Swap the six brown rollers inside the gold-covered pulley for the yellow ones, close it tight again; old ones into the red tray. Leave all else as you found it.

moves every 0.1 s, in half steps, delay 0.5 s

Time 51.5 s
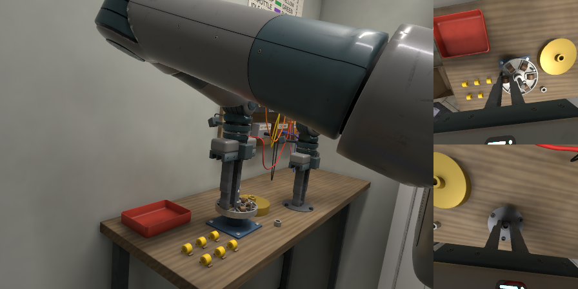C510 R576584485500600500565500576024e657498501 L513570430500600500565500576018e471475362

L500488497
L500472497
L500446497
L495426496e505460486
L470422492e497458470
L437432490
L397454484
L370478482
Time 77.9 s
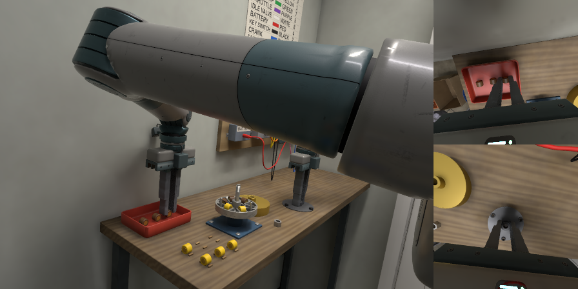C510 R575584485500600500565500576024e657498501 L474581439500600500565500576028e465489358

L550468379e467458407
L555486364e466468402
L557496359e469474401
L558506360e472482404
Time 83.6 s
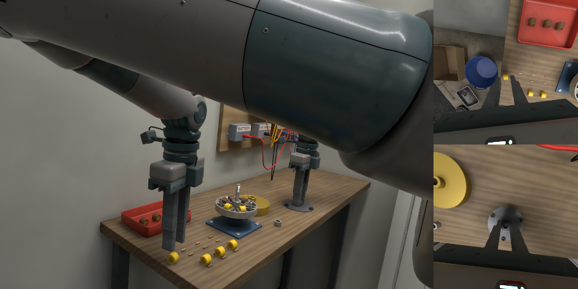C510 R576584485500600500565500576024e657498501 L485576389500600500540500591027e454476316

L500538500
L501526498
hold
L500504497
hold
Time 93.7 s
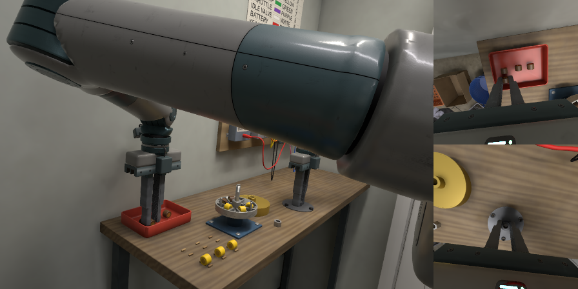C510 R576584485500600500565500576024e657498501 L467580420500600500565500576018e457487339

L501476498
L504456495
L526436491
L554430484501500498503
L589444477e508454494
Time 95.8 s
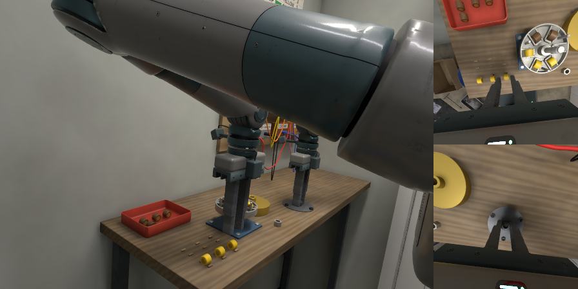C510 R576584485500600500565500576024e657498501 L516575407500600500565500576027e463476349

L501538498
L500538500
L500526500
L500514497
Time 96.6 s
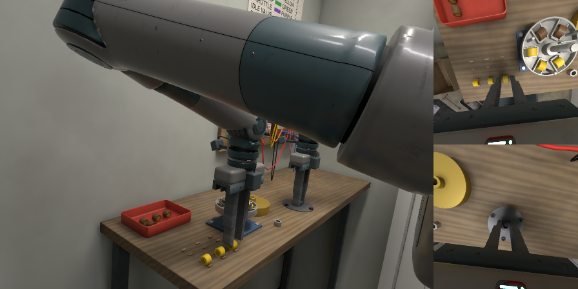C510 R576584485500600500565500576024e657498501 L516582407500600500565500576027e463480351

hold
hold
L501498498501500498497
hold
hold
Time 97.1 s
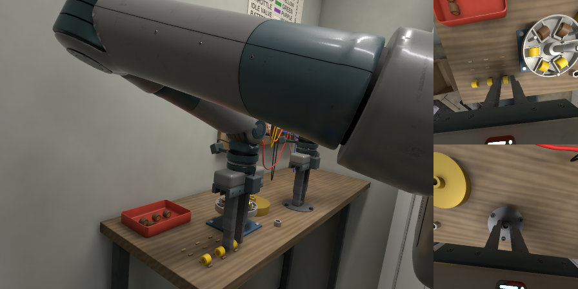C510 R576584485500600500565500576024e657498501 L516582407500600500565500576027e463481351

hold
hold
L500478497
L500454497502504501500e507468495
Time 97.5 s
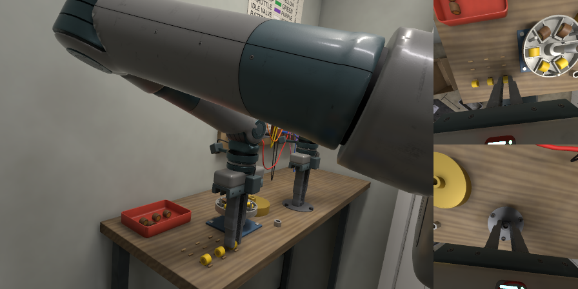C510 R576584485500600500565500576024e657498501 L516582407500600500564500577015e463481350

L498418499502518501500e509442484
L501390498500538500500e510432477
L501368498500566500500
L503362503499588502500
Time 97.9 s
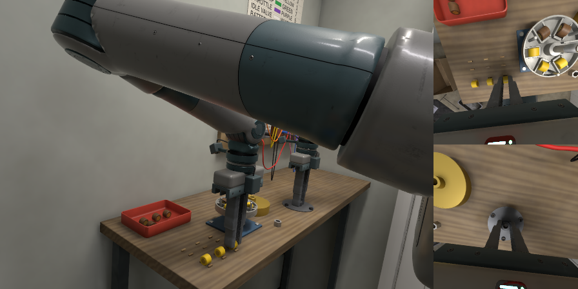C510 R576584485500600500565500576024e657498501 L516582407501600500564500577015e463481350

L506376527500606500500
L515400556500618500500
L523436592500624500500e532506570
L529468616500624500500e542524598
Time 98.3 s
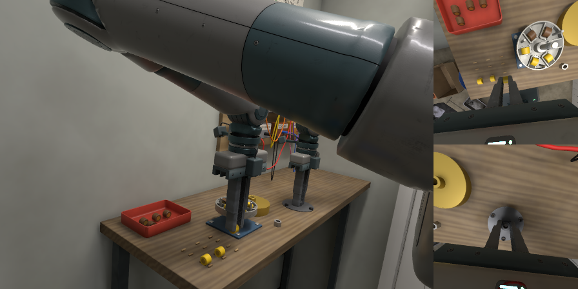C510 R576584485500600500565500576024e657498501 L516570407500600500573500569015e463474348

L534488631499622502500
L535498634502614501500
L532512621502594501500
L527526603503572500500
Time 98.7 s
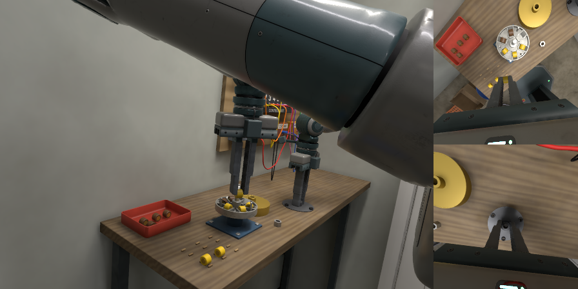C510 R576584485500600500565500576024e657498501 L517551412500600500598500520015e465466346

L517548568502544501500
L510566538e517548539
L504570514e506542521
L500562503e499536510
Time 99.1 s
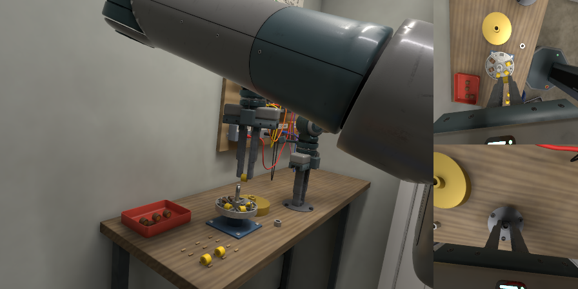C510 R576584485500600500565500576024e657498501 L523549435500600499587499452015e475472365

L500540497e498528506
L500522497e499518504
Le500508503
hold
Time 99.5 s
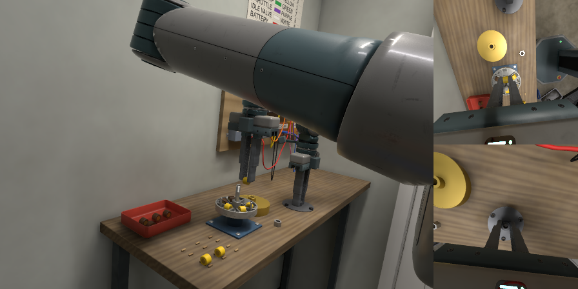C510 R576584485500600500565500576024e657498501 L525558444500600499577499436015e479479373

hold
hold
L500504497501502498500
L500512497
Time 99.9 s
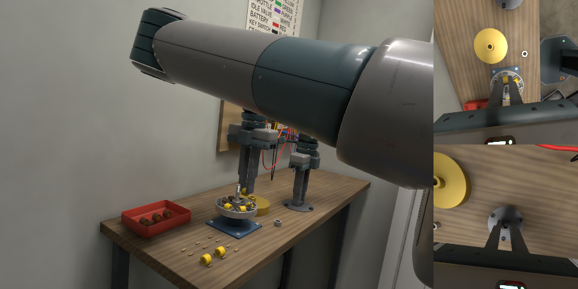C510 R575584485500600500565500576024e657498501 L525563444500600500577500436015e478482374

L500518497
L500522500
L500524500
L500526500
L500520497
hold
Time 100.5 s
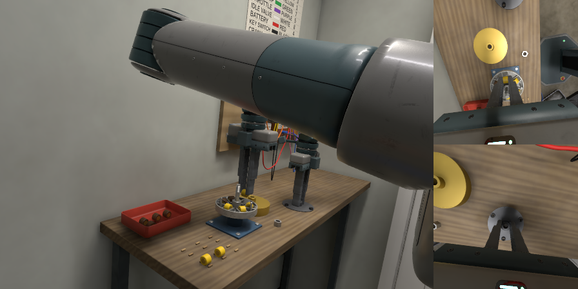C510 R576584485500600500565500576024e657498501 L525565444500600500576500435015e478484374

hold
hold
hold
L500496497500500500503
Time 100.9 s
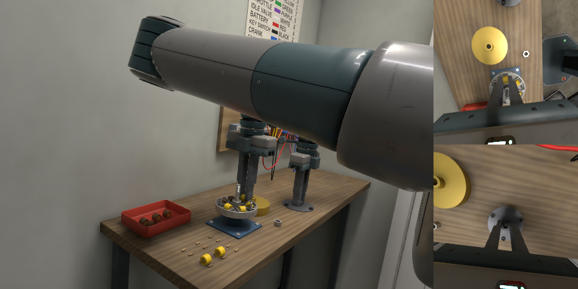C510 R576584485500600500565500576024e657498501 L525569444500600500576500435015e478486374

L501494498
L501484498
L500468500
L498446499
L497430500502506501500e507458495
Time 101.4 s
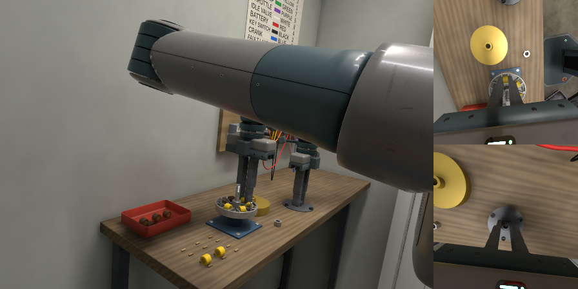C510 R576584485500600500565500576024e657498501 L525570444500600500576500435015e478487374

L490426515502526501500
L479440527502552501507
L460470521500578500500
L446502504500588500500
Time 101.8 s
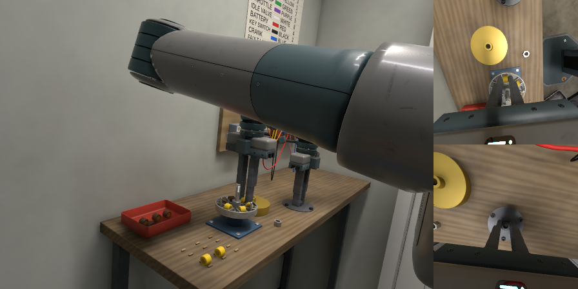C510 R576584485500600500565500576024e657498501 L525568444501600500576500435017e478486374

L451532489500570500500e478534486
L469550487
L488560489
L497558495
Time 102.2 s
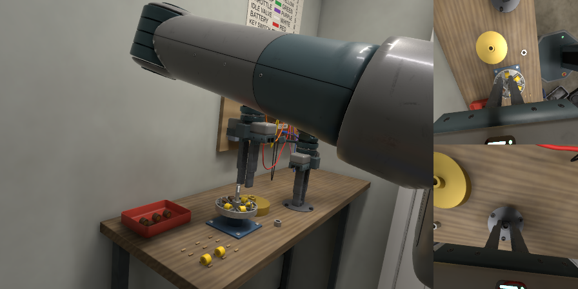C510 R576584485500600500565500576024e657498501 L523557447500600501565500424025e479481374

L500546497
L500530497
hold
L501506498500500500490
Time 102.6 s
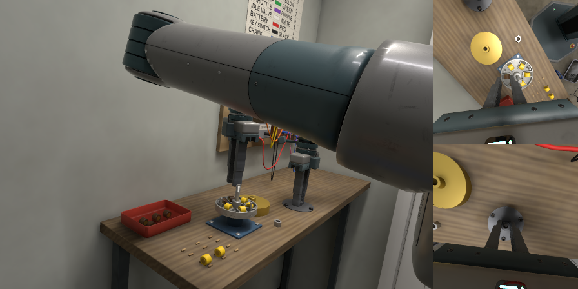C510 R575584485500600500565500576024e657498501 L516561447501600500536500407025e476485372

hold
L501500498
hold
hold
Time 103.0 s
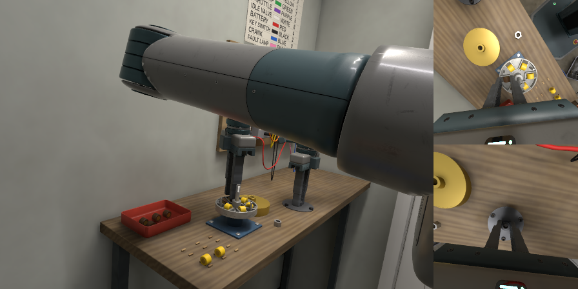C510 R576584485500600500565500576024e657498501 L516569446500600500534500406025e475490372

L501500498502500501496
hold
hold
hold
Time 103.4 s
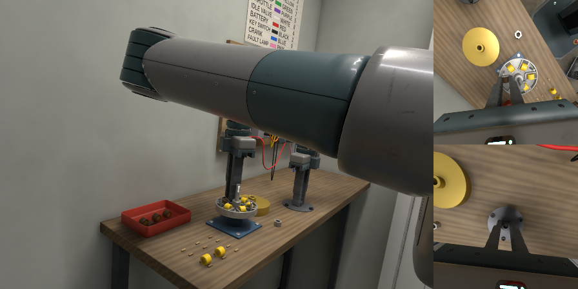C510 R576584485500600500565500576024e657498501 L516569446500600500534500406018e475490372

L501488498
L500474497
L500448497
L495428496501496498500e502460494
L478422489500478500500e494452479
L456430477500454500500e485456468
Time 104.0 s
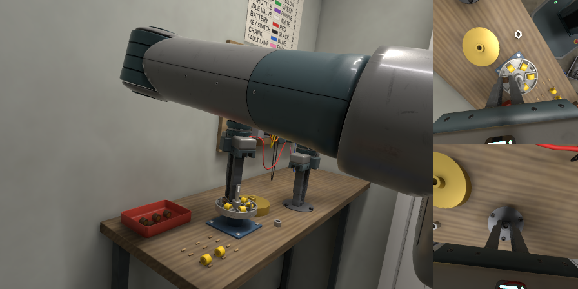C510 R576584485500600500565500576024e657498501 L516569446500600500534500406018e475490372

L433454468500420500500e473466452
L418476460498396499500e467478447
L412492458498378499500e465484443
L414502459498370499500e468490448
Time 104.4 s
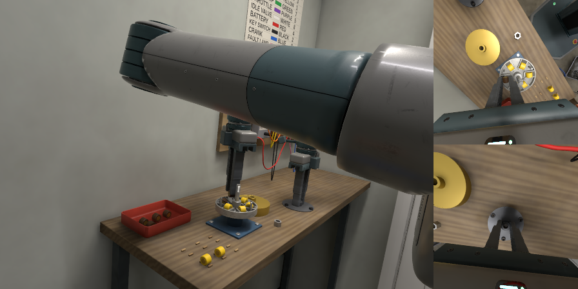C510 R576584485500600500565500576024e657498501 L516562446500600501534501406018e475484371

L418508460500368500500e471488448
L419512462500368500500
L421516463500368500500
L419520462500368500500
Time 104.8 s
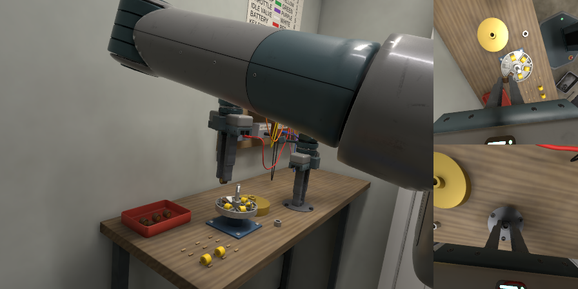C510 R576584485500600500565500576024e657498501 L507555443500600501563501423018e472480365

L415526460500368500500e477502456
L414534459500372500500e477508459
L422558464500396500500e479520466
L438584470500426500500
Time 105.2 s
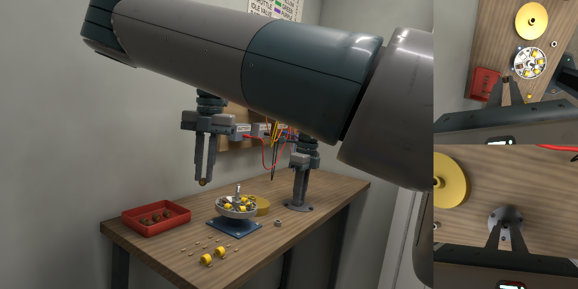C510 R575584485500600500565500576024e657498501 L494556437500600500598500482018e467478356

L462598480500458500500
L479596487
L491574495
L498552496
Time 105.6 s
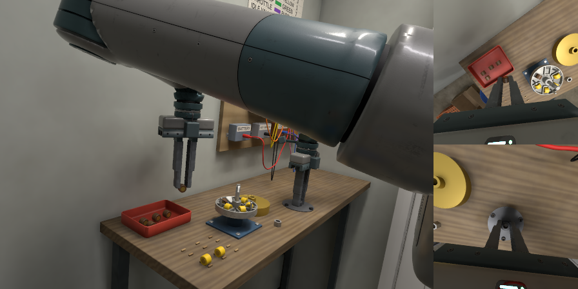C510 R576584485500600500565500576024e657498501 L480561430500600500582499557018e462479347

L500530497
hold
hold
hold
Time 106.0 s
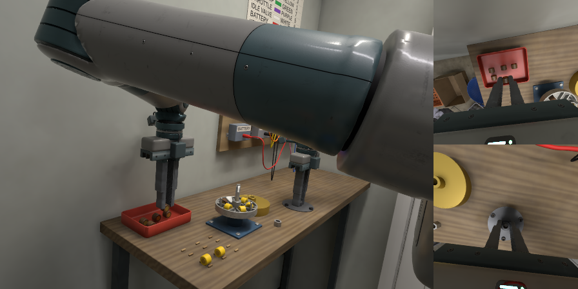C510 R576584485500600500565500576024e657498501 L473574428501600500566499575018e460485346

hold
L501498498500500500510
L501492498500500500507
L501474498
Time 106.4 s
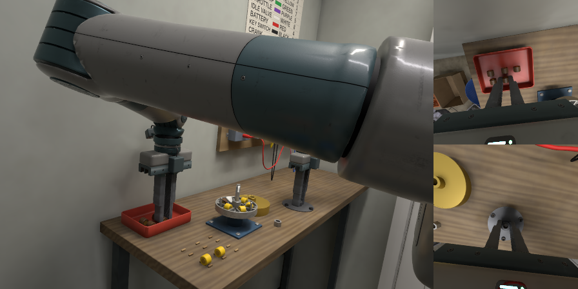C510 R576584485500600500565500576024e657498501 L473581427500600500565500576018e459489346

L505450494e504468498
L527434475
L555430452500498500503
L586450429
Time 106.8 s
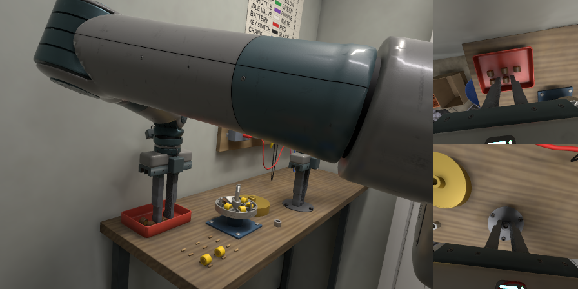C510 R576584485500600500565500576024e657498501 L473581427500600500565500576028e459489346

L605470413e493460457
L615488404500500500500e495468464
L619496400e497472470
L619506400e499480480
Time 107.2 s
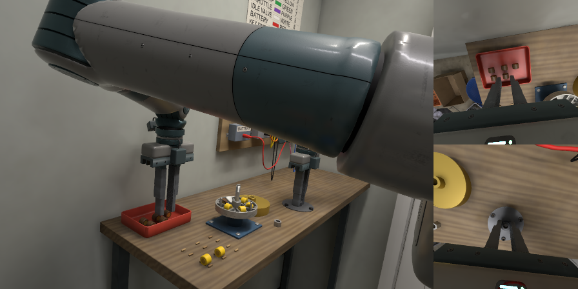C510 R575584485500600500565500576024e657498501 L476573425500600500565500576027e459483344

L614516406
L587530427
L556540454
L525536477
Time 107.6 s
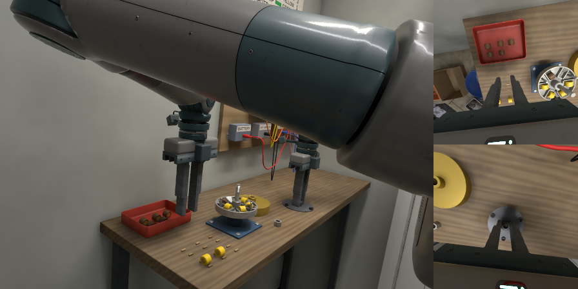C510 R576584485500600500565500576024e657498501 L490569414500600501565500576028e458478339

hold
hold
hold
L503498497
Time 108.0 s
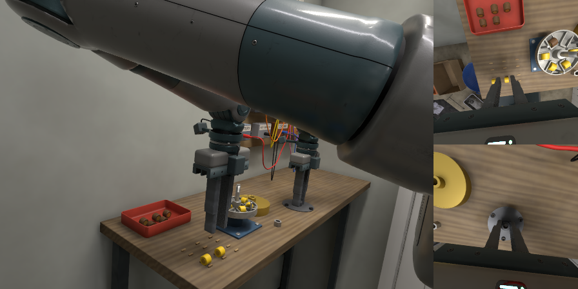C510 R576584485500600500565500576024e657498501 L507573400499600501565500576028e458476337

hold
L501500498
L501512498
L501526498
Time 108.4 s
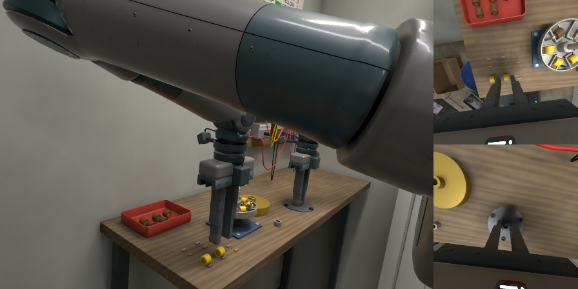C510 R576584485500600500565500576024e657498501 L508576399500600500565500576028e458478337

L501536498
L501536498
L503526497
hold
L500504497
hold
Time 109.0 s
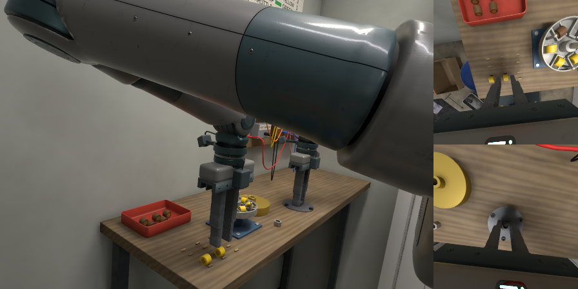C510 R576584485500600500565500576024e657498501 L509578399500600500565500576028e458479338

L500500497
L500500497500498500485
hold
hold
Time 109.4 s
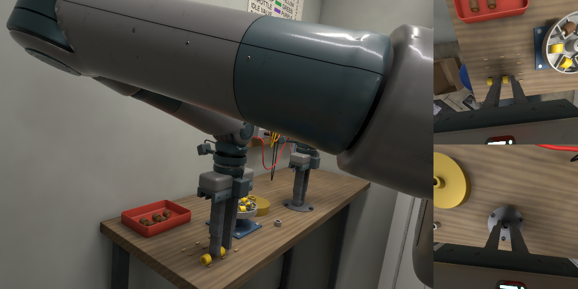C510 R576584485500600500565500576024e657498501 L509582399500600500565500576028e457483339

hold
hold
hold
L501478498
L500452500500502500500
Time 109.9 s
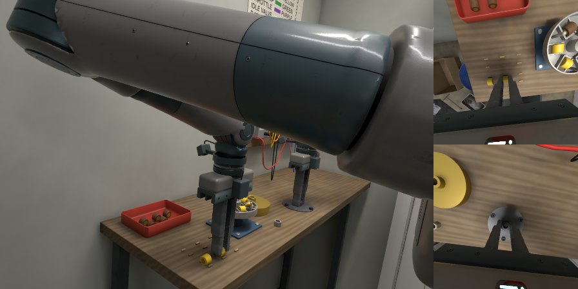C510 R576584485500600500565500576024e657498501 L509582399500600500564500577015e457483339

L500414506500508500500e511442488
L502384515500514500500e515424486
L505366525500522500500e522418493
L507362538500530500500
L511380563500536500500
L516404591500538500500
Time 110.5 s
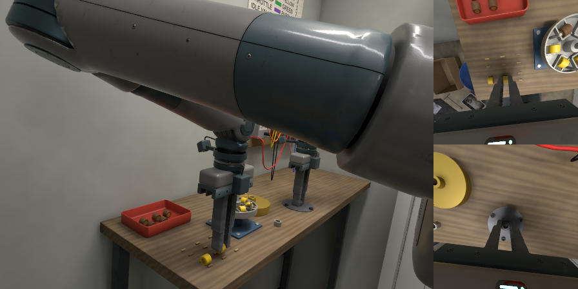C510 R575584485500600500565500576024e657498501 L509577399500600500565500576015e458479338

L521440616500540500500
L522468633500540500500
L522488642500540500500e553522618
L522498642500538500500e559526618
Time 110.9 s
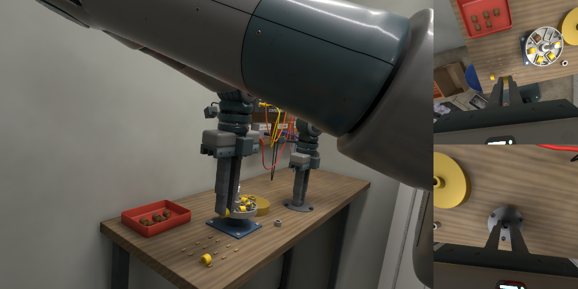C510 R576584485500600500565500576024e657498501 L509557405500600500575500566015e462467338

L522508633503532500500e559532609
L519522615503524500500e553538594
L514546578
L506566542503508503500
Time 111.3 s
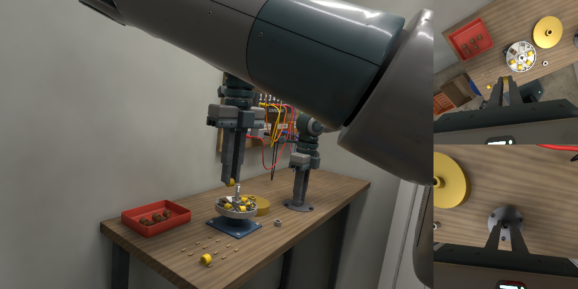C510 R576584485500600500565500576024e657498501 L512549424500600499587500549015e469467353

L501572517
L500564503
L500544500
hold
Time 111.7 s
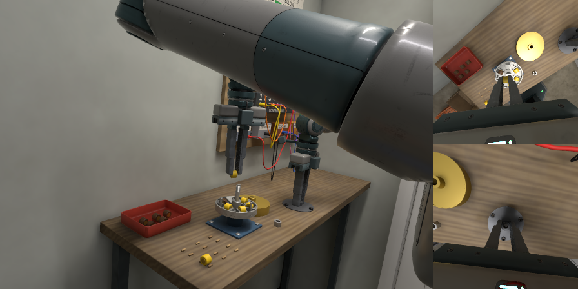C510 R576584485500600500565500576024e657498501 L516552443501600499594499535015e477472368

hold
hold
hold
L500506494
